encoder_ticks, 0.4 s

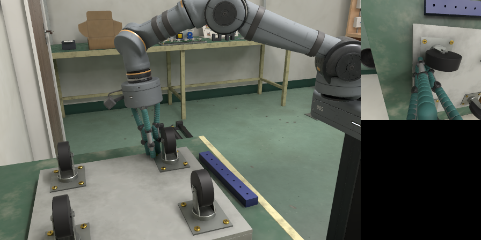R joints -28 55 61 54 -23 86 80, 609 -124 825, -10 9 -99, -73 67 13, 14. Torso joints 696. Base. Camera 754 651 1215, -26 -90 -36, -96 29 -2
1730,2674,2737,2665,1788,3030,2957,14,696,0,0,2048

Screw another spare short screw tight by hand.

1760,2607,2719,2700,1756,3008,2698,29,696,0,0,2048
